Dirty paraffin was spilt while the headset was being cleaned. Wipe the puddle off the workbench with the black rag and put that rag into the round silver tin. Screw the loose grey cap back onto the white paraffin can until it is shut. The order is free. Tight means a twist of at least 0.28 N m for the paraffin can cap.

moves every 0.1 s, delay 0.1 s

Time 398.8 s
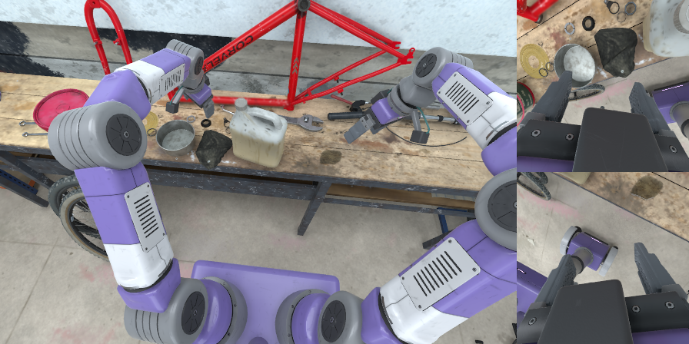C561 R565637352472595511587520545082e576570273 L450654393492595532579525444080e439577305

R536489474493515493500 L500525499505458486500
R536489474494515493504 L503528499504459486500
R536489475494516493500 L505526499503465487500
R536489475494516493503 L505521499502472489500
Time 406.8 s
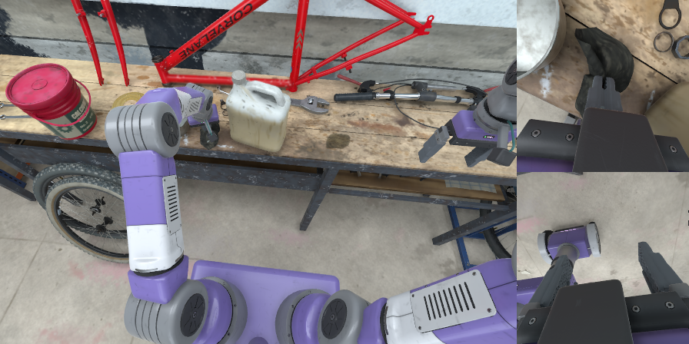C561 R601625326500600500599500489092e575563256 L450682399492594534597500523004e447587316

L500446498
L500446499
L500446499
L500447498
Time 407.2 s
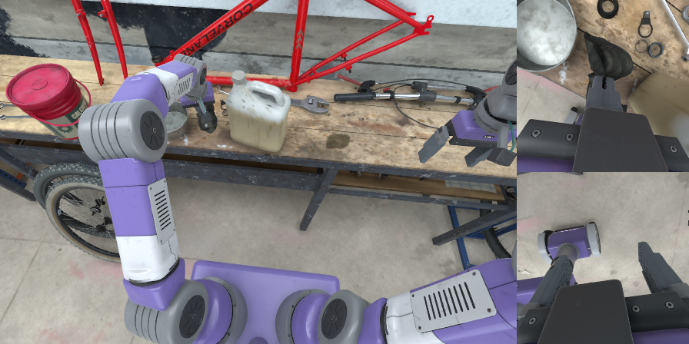C561 R601625326500600500599500489092e575563256 L450661399492594534597500523004e446580310

L500447498499501500500
L500447498499502501500
L502447499499504502500
L504447498499507502500
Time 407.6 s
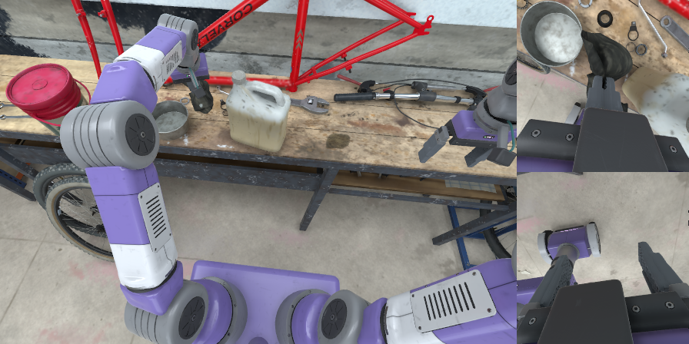C561 R601625326500600500599500489092e575563256 L450634398492594533598502520004e445574304

L506447497499510503500
L510449497499512504500
L523456494499514503500
L535466491499514502500
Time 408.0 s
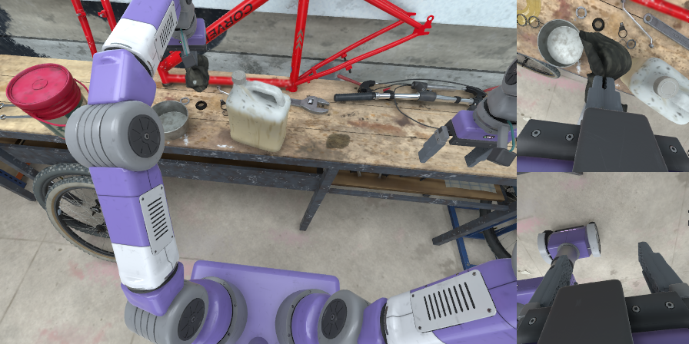C561 R601625326500600500599500489092e575563256 L454614396493594533600506505004e447574304

L545479489499513500500
L551491488499511498500
L554497488499510497500
L554500488499510497500
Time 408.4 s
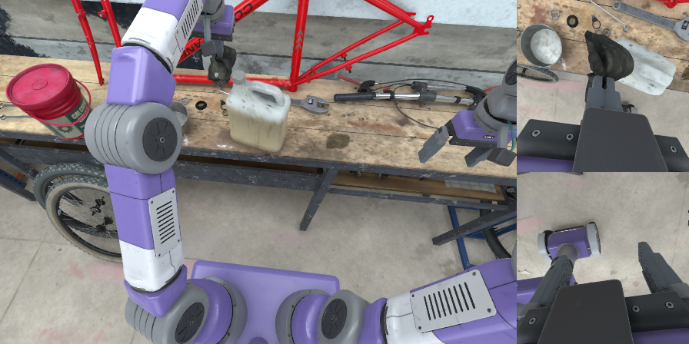C561 R601625326500600500599500489092e575563256 L474606391500595533599505486004e454573303

L554500487500510496500
L554500487500509496500
L554500487500509496500
L554500488501509496500
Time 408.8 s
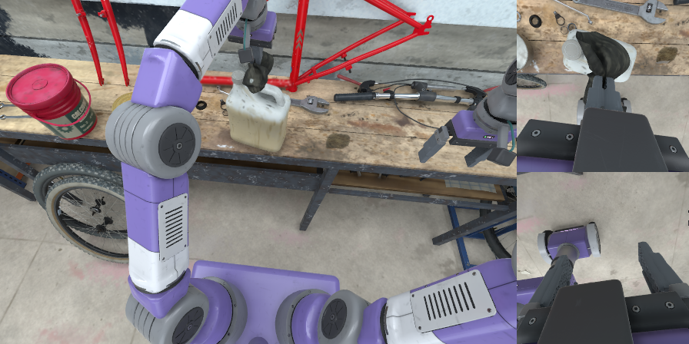C561 R601625326500600500599500489092e575563256 L501606385511594531595499470004e463573302

L554500488501510496500
L554502489501510496500
L553507493502509496500
L553512496504508496500
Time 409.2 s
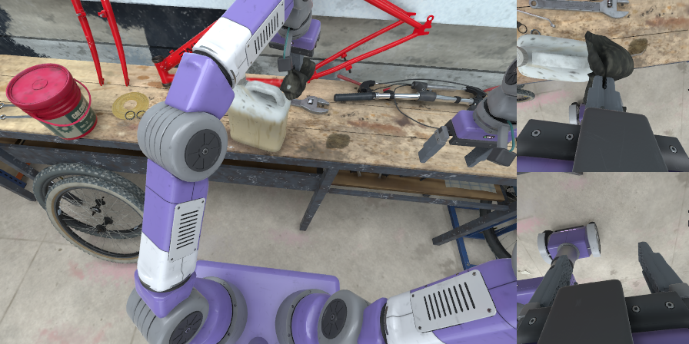C561 R601625326500600500599500489092e575563256 L525607380521593531590494457004e473576303

L551518502506507496500
L548524507507506495500
L544530512508505495500
L541532514509505495500
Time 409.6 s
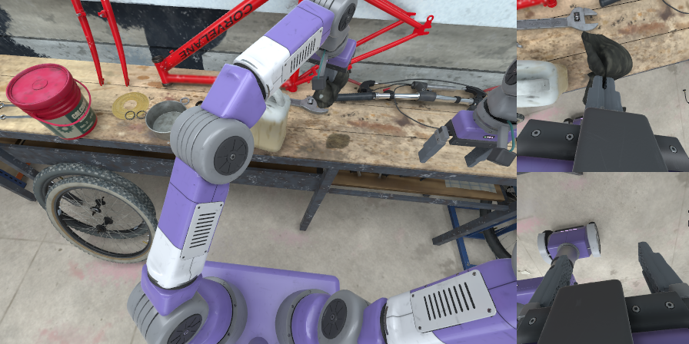C561 R601625326500600500599500489092e575563256 L544616382529589536586494449004e479579304

L540533515510504496500
L539533516510504496500
L539534516510504496500
L538534516510503495500
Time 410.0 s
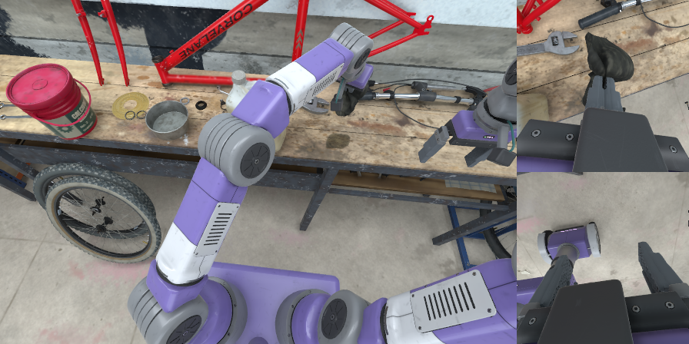C561 R601625326500600500599500489092e575563256 L564633389537580547581497442004e490589308

L536536514509503496500
L533539512508503497500
L529543510506502498500
L523545508504501499500
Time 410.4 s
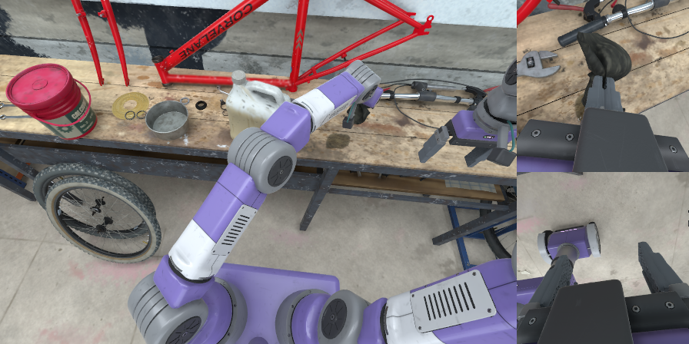C561 R601625326500600500599500489092e575563256 L579650394543573554579500438004e500603310

L516540505502500499500
L510530502
L505516500
L501505500
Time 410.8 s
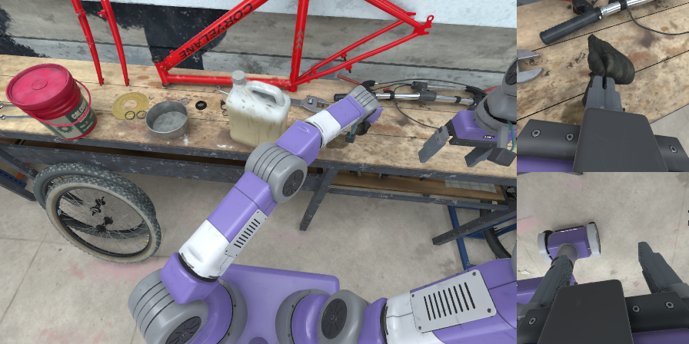C561 R601625326500600500599500489092e575563256 L584663395543571555579500438004e505612311

hold
hold
hold
hold
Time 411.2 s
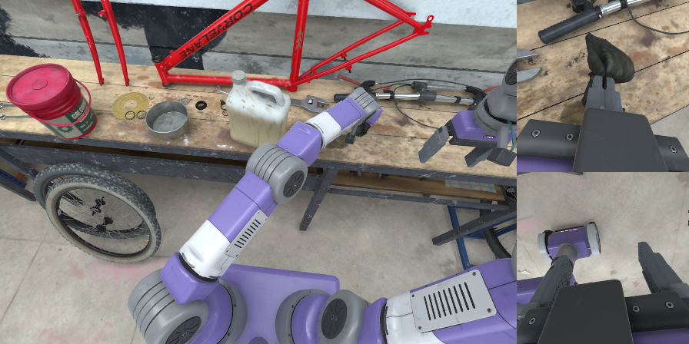C561 R601625326500600500599500489092e575563256 L584663395543571555579500438004e505613311

hold
hold
hold
hold
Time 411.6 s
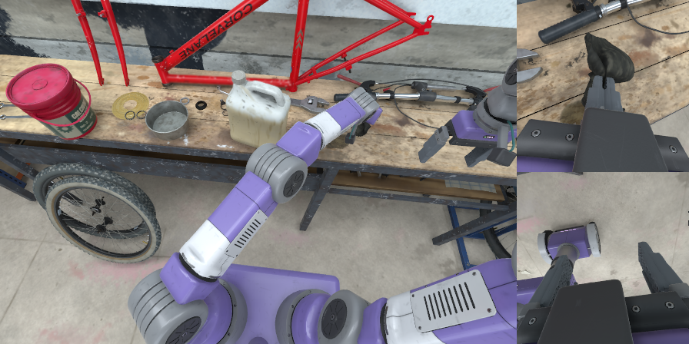C561 R601625326500600500599500489092e575563256 L584663395543571555579500438004e505613311

hold
hold
hold
hold
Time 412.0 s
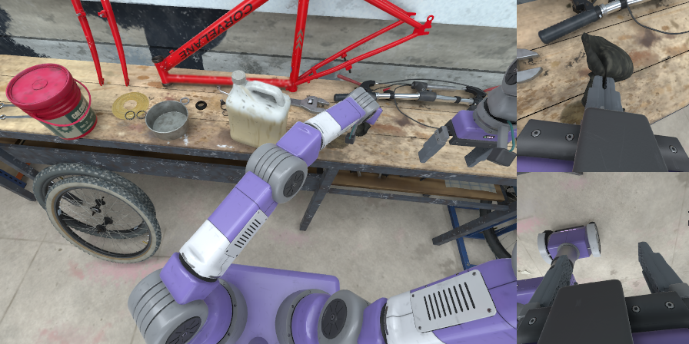C561 R601625326500600500599500489092e575563256 L584663395543571555579500438004e505613311

hold
hold
hold
L501513500
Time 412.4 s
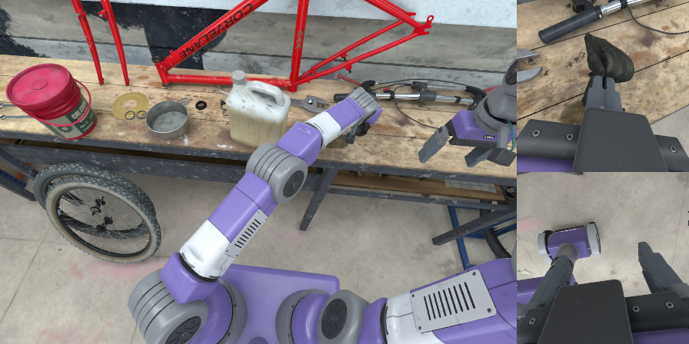C561 R601625326500600500599500489092e575563256 L584663395543571555579500438004e505613311

L502527500
L503535500
L503537500
L502538500
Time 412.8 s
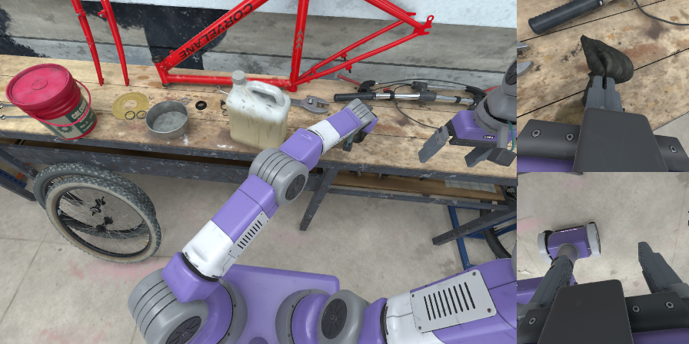C561 R601625326500600500599500489092e575563256 L585675395543572555579500438004e507618312

L501536500
L496530501
L488524501
L479513502
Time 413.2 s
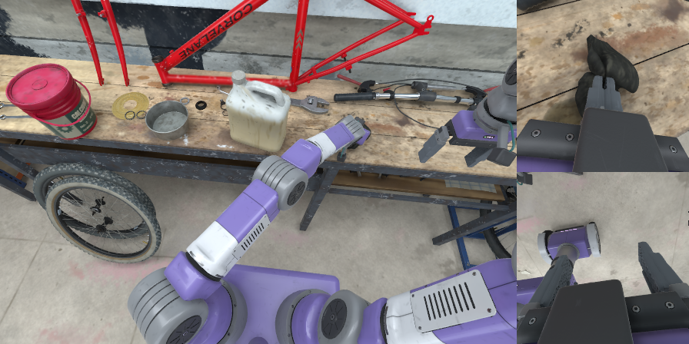C561 R601625326500600500599500489092e575563256 L584690395543571555579500439004e508627312

L472504503
L468502503
L468502503
L469502503
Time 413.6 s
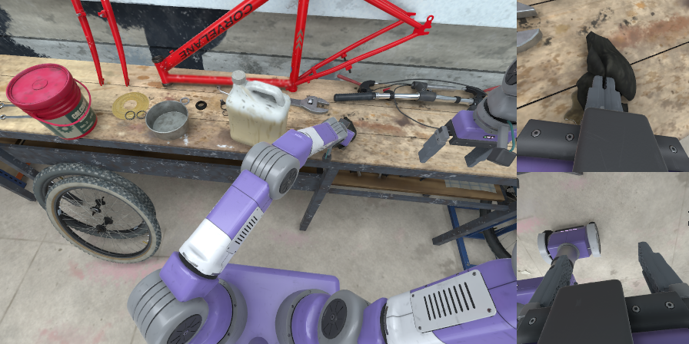C561 R601625326500600500599500489092e575563256 L571692397544571555579500439004e501615315

L469502503
L469502502
L471502499
L484502489
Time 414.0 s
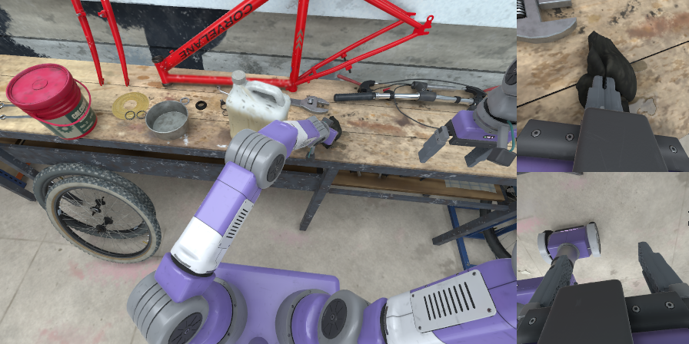C561 R601625326500600500599500489092e575563256 L558692397544571555579500438004e494607317

L499502480
L516501483
L528501491
L532501496
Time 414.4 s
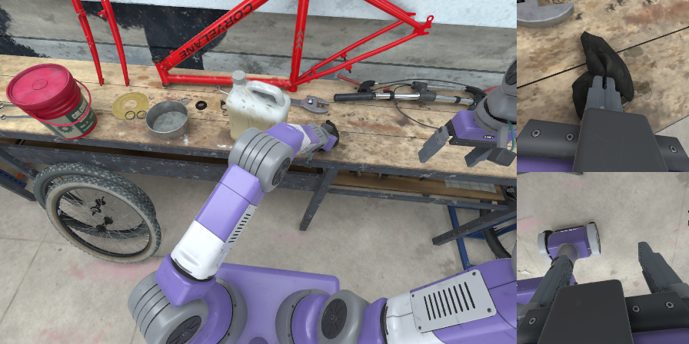C561 R601625326500600500599500489092e575563256 L561692392543571555579500439004e498603313

L532501496
L532501496
L532501496
L532501495
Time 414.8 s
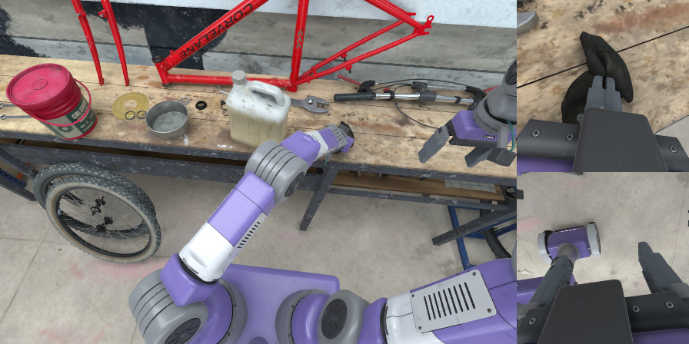C561 R601625326500600500599500489092e575563256 L576692390543572555579500439004e507612310

L529501494
L518501486
L504501479
L487501485
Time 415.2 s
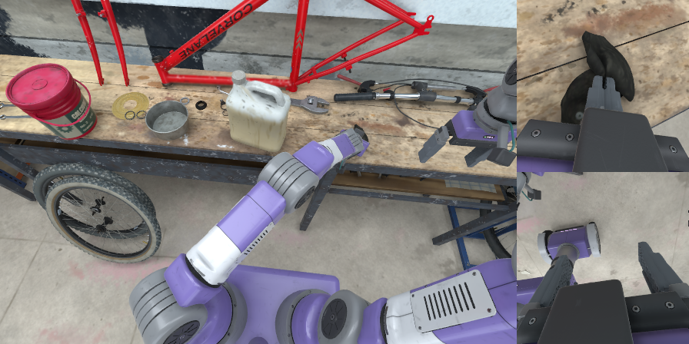C561 R601625326500600500599500489092e575563256 L584692384543571555579500438004e512614305

L474501496
L468501502
L467501504
L468501504
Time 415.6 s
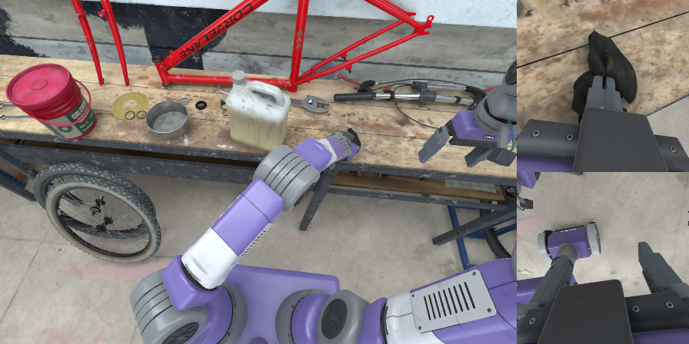C561 R601625326500600500599500489092e575563256 L572692383543571555579500438004e508605305

L468501504
L468501504
L469498504499500501500
L473485503496500503500
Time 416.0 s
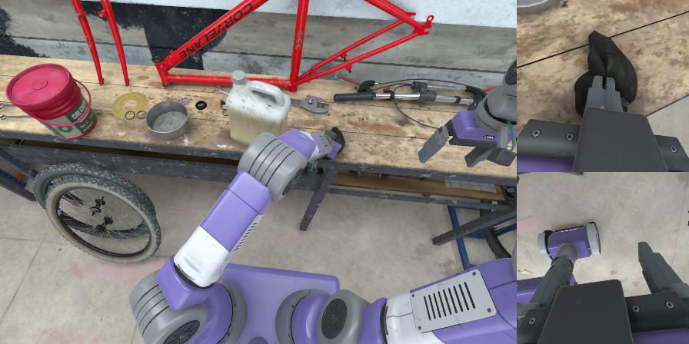C561 R601625326500600500599500489092e575563256 L558691385543572555579500439004e500599308

L479471502493500505500
L484466500489498506500e459483514
L488469499486495506500e466492513
L489474500485492506500e479500510
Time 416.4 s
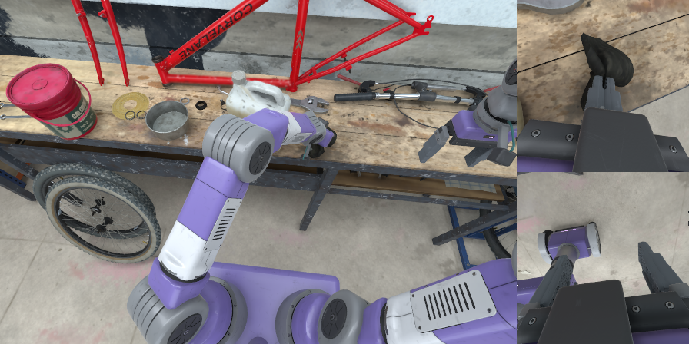C561 R601625326500600500599500489092e575563256 L551680385536581546581498441004e488592312

L491480499485491505500
L491485499485491505500
L491487498485491506500
L491487498486490506500
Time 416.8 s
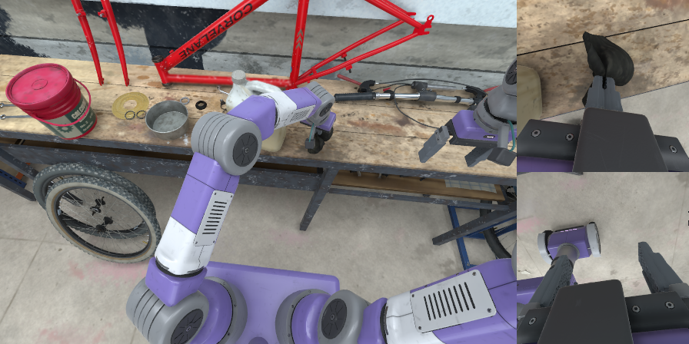C561 R601625326500600500599500489092e575563256 L546671384522593528589493455004e483595316

L491487498486490507500
L491487498487490508500
L492488498488490507500
L495493498493494504500
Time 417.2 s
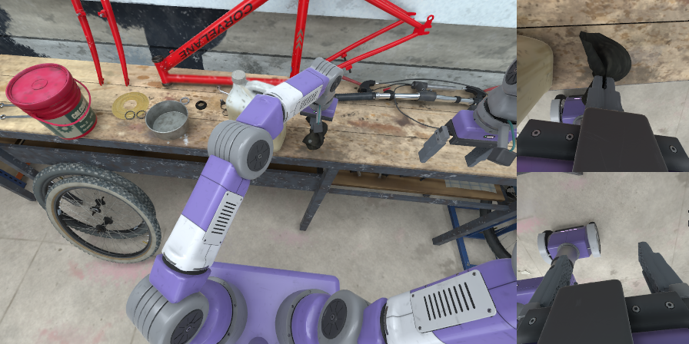C561 R601625326500600500599500489092e575563256 L542665383509599511595495470004e490605318

L498498499498498502500
hold
hold
hold
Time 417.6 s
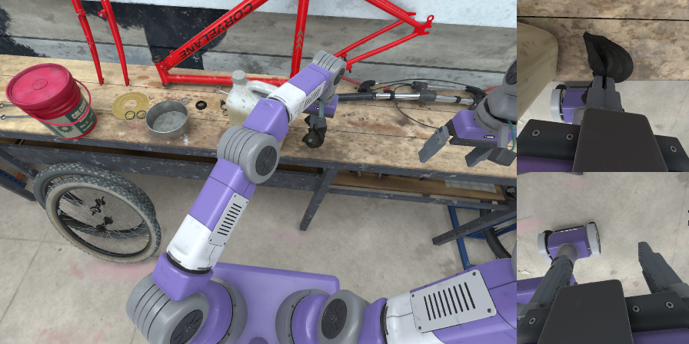C561 R601625326500600500599500489092e575563256 L541665383507599510596496472004e492607318

hold
hold
hold
hold
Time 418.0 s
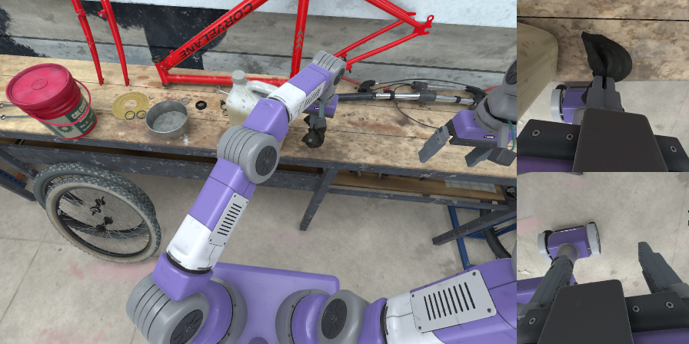C561 R601625326500600500599500489092e575563256 L541665383507599510596496472004e492607318

hold
hold
hold
hold
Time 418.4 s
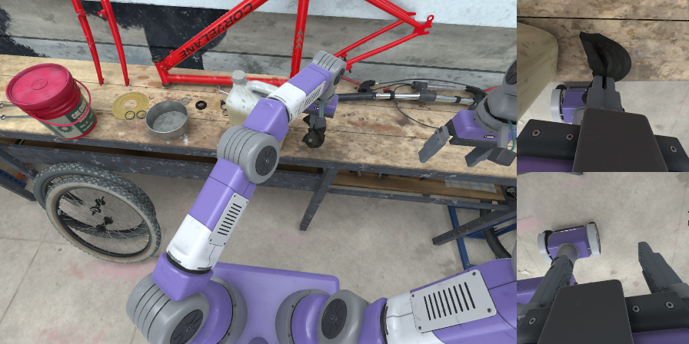C561 R601625326500600500599500489092e575563256 L541665383507599510596496472004e492607318

hold
hold
hold
hold
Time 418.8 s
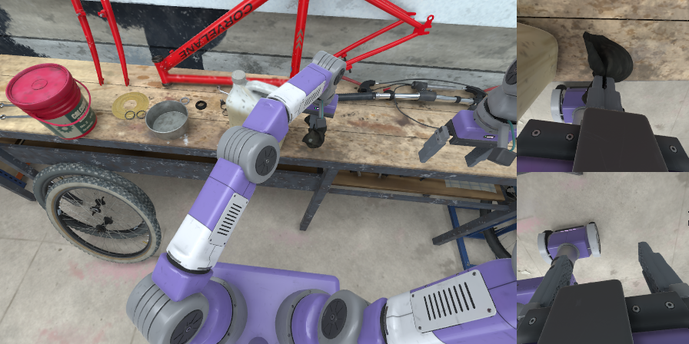C561 R601625326500600500599500489092e575563256 L541665383507599510596496472004e492607318

hold
hold
hold
hold
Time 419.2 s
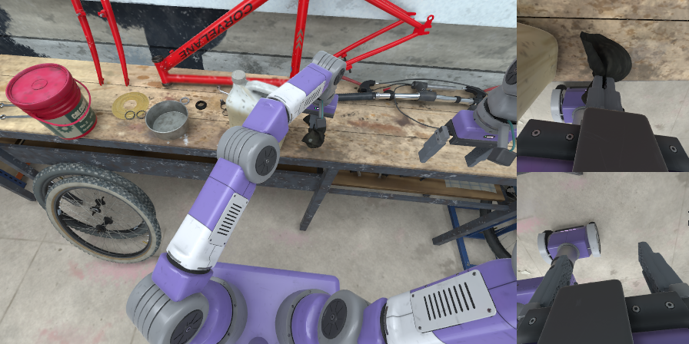C561 R601625326500600500599500489092e575563256 L541665383507599510596496472004e492607318

hold
hold
hold
hold
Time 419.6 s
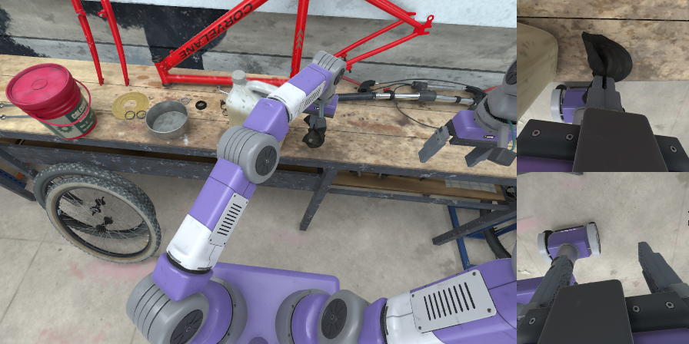C561 R601625326500600500599500489092e575563256 L541665383507599510596496472004e492607318

hold
hold
hold
hold
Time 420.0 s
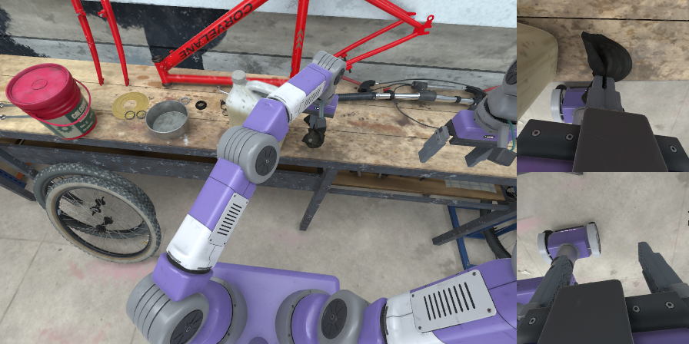C561 R601625326500600500599500489092e575563256 L541665383507599510596496472004e492607318

hold
hold
L495487493
L491473487
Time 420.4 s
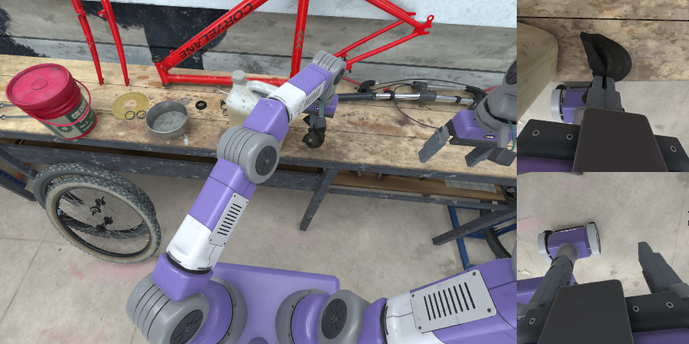C561 R601625326500600500599500489092e575563256 L541665383507599509596496472004e492607318

L488461481
L486457478
L485454478499499500500
L484454478
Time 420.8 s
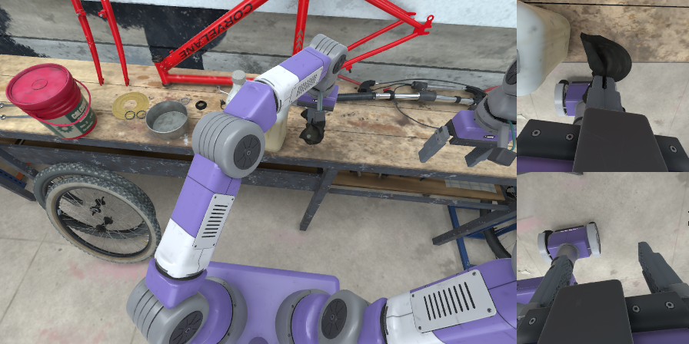C561 R601625326500600500599500489092e575563256 L536647374507599510596496472004e484590312

L484453478499499500500
L484453478
L482453480499498500500
L480454482499497500500
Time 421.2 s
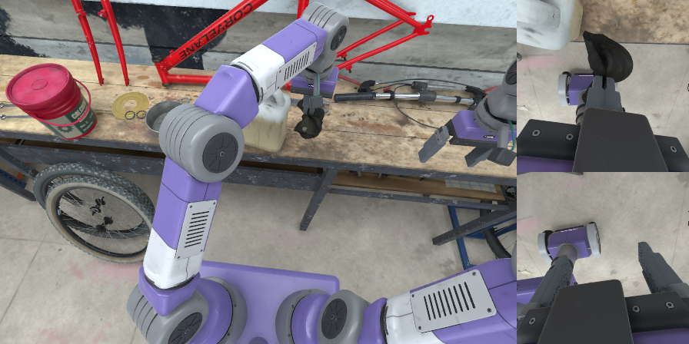C561 R601625326500600500599500489092e575563256 L528626365508599509596495474004e476578304

L473458487500496501500
L465464493500495501500
L457474502500494501500
L451485510500493501500
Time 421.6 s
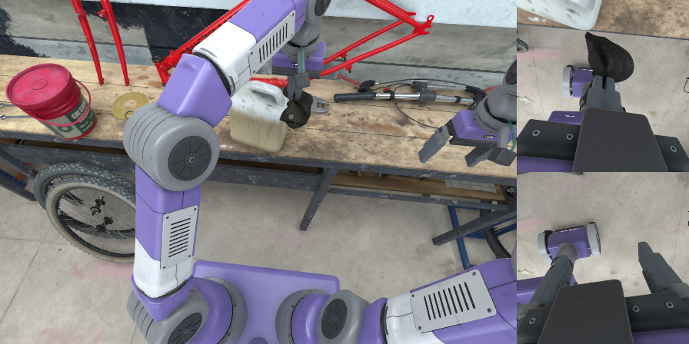C561 R601625326500600500599500489092e575563256 L512608361506599510598496481004e466569297

L449494515499492502500
L450498518500492502500
L450500520500493502500
L449500520500493502500
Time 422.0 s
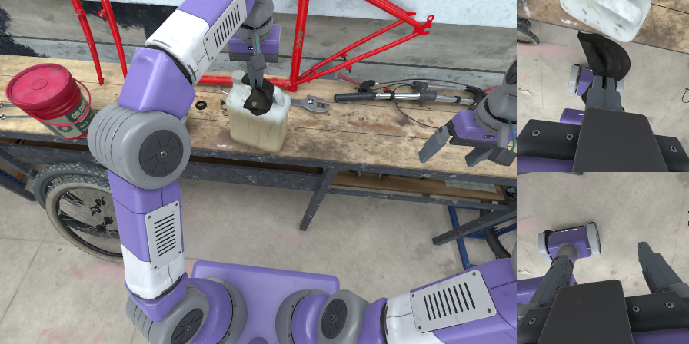C561 R601625326500600500599500489092e575563256 L493606367503599510600498491004e459569297

L449501519501493502500
L450501519501493502500
L450504520501493501500
L451509521501493501500
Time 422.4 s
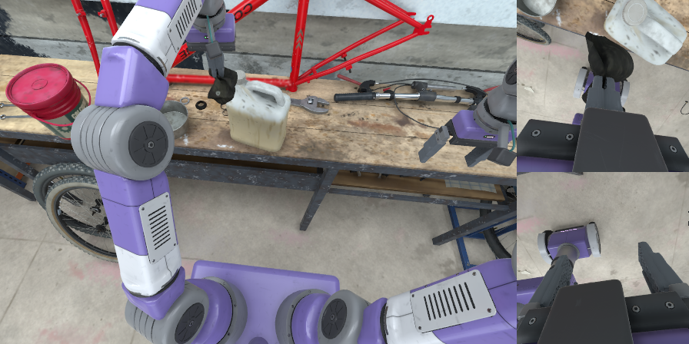C561 R601625326500600500599500489092e575563256 L467607377500599511600500503004e451572301

L452515521501493502500
L455519521502494501500
L458524521503494501500
L460529521503495501500
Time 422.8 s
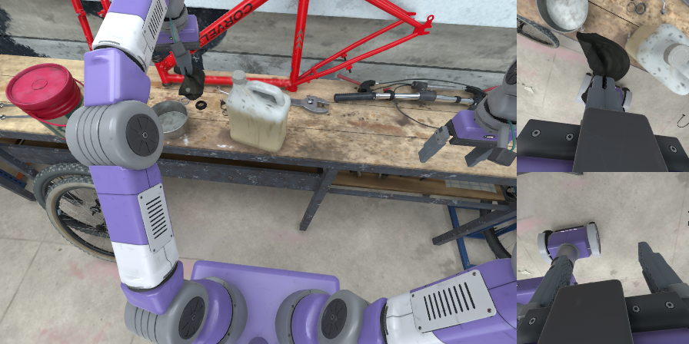C561 R601625326500600500599500489092e575563256 L447615386497599513599501513004e445576306

L463533521502496500500
L464535521502496500500
L465535520503496500500
L465535520504496500500
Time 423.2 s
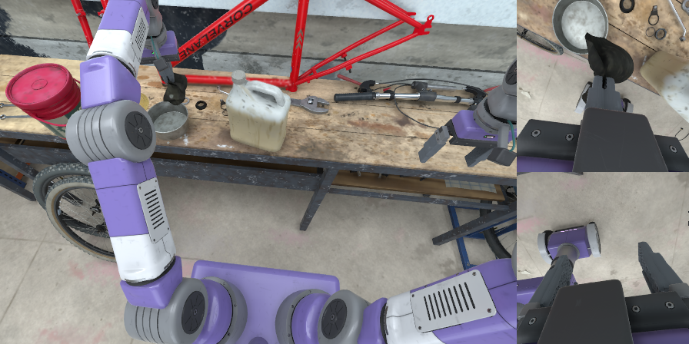C561 R601625326500600500599500489092e575563256 L433629394496599516598501518004e440582310

L465535520503495500500
L467536520503496500500
L472540520502497501500
L478542518502498501500
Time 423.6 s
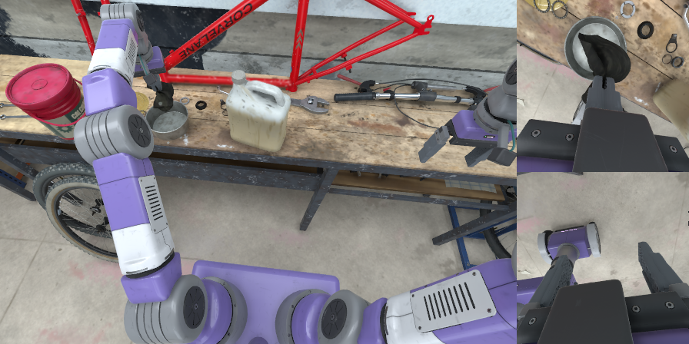C561 R601625326500600500599500489092e575563256 L417647404495598520597500524004e434596319

L487538514
L495529510501499500500
L499516505
hold
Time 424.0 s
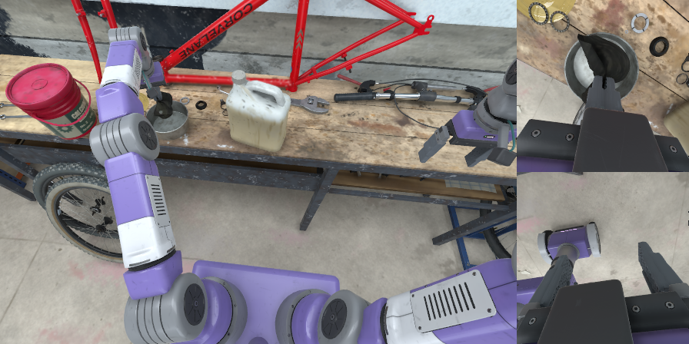C561 R601625326500600500599500489092e575563256 L413660409494598521597500526004e432605323

hold
hold
L500500500
hold
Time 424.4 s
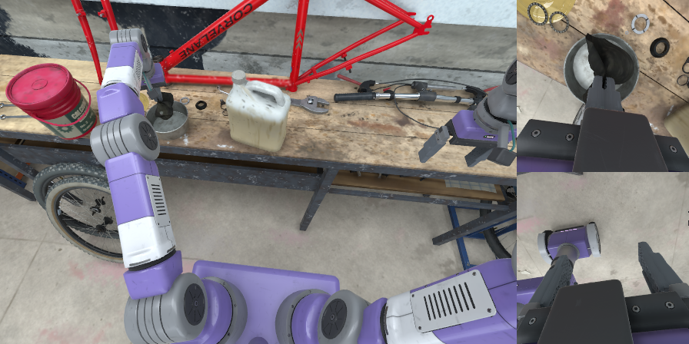C561 R601625326500600500599500489092e575563256 L413660409494598521597500526004e432604323

hold
hold
hold
hold
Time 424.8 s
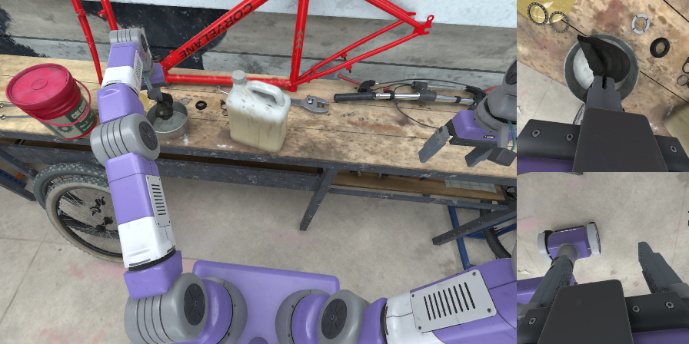C561 R601625326500600500599500489092e575563256 L413660409494598521597500526004e432604323

hold
hold
hold
hold
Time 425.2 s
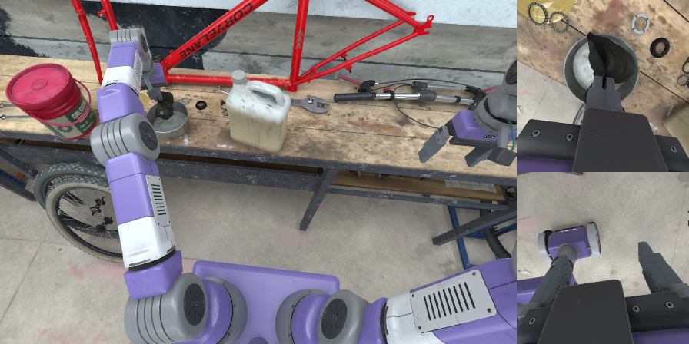C561 R601625326500600500599500489092e575563256 L413660409494598521597500526004e432604323

hold
hold
hold
hold
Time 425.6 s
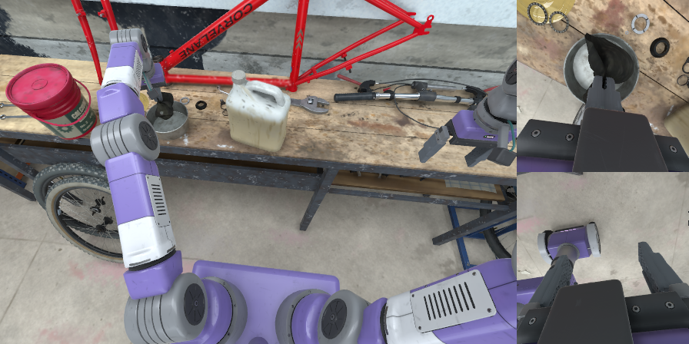C561 R601625326500600500599500489092e575563256 L413660409494598521597500526004e432604323

hold
hold
hold
hold
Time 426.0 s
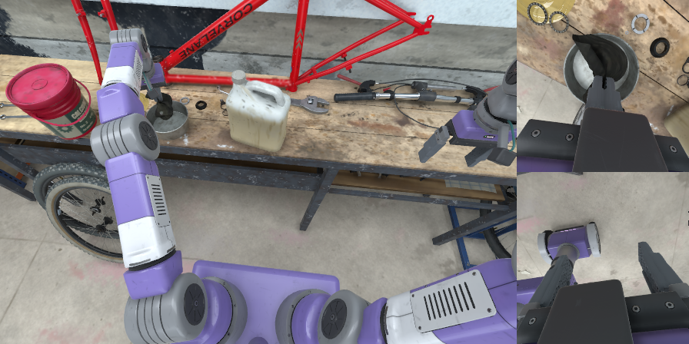C561 R601625326500600500599500489092e575563256 L413660409494598521597500526004e432604323

hold
hold
hold
L500512500
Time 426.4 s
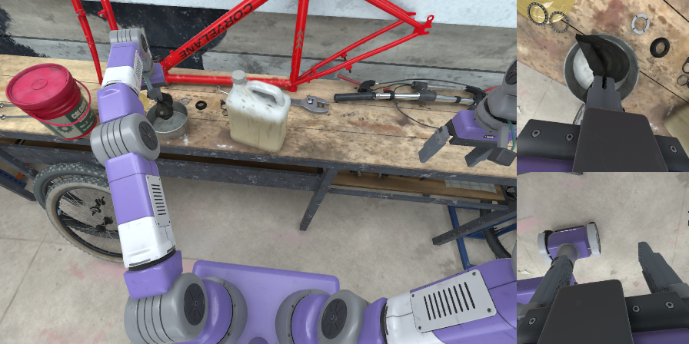C561 R601625326500600500599500489092e575563256 L413660409494598521597500526004e432604323

L500525500
L500531500
L500531500499500500500
L500529499
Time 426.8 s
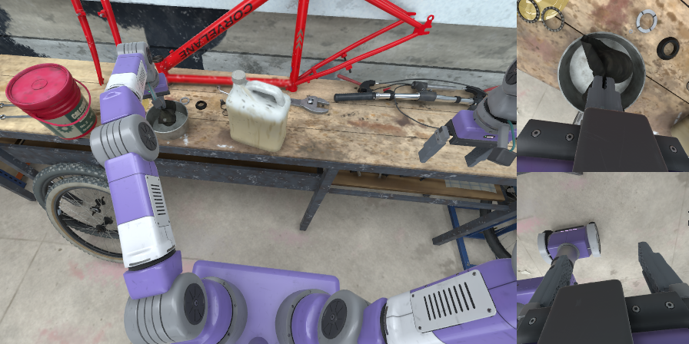C561 R601625326500600500599500489092e575563256 L413671408494598521597500526004e432605323

L501527499499500499500
L501525498499500499500
L500525498498500500500
L500523499
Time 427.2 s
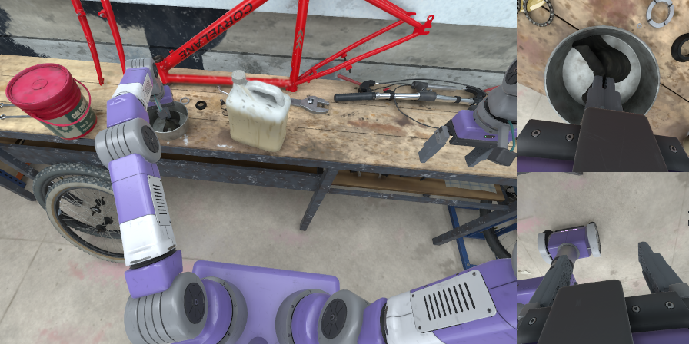C561 R601625326500600500599500489092e575563256 L413684408495598518597500525004e431611325

L500521499499500499500
L500512499
hold
hold
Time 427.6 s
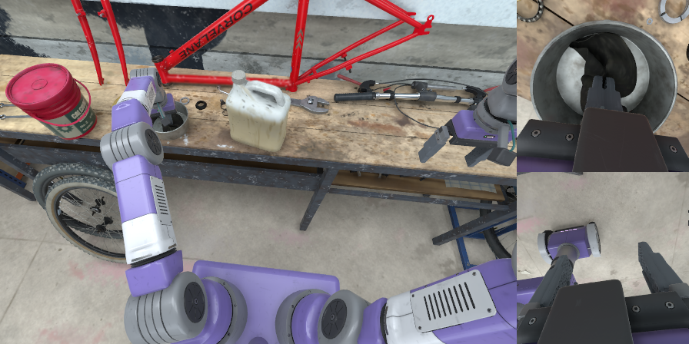C561 R601625326500600500599500489092e575563256 L413690408496598517597499525004e431614326

hold
hold
L500500500500500500540
L500500500500500500540
